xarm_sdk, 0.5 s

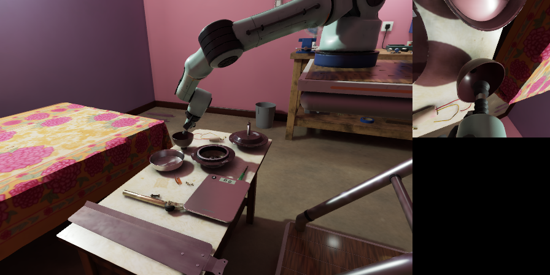R 854 -55 97, 48 -5 -87, 79 46 41, 40. Camera 320 824 525, 40 -82 -40, -91 -42 -3
arm.set_servo_cartesian([854.0, -54.6, 96.7, 154.8, 15.1, 113.3])
arm.set_gripper_position(850)

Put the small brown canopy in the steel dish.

arm.set_servo_cartesian([852.8, -77.3, 99.2, 152.9, 18.2, 119.9])
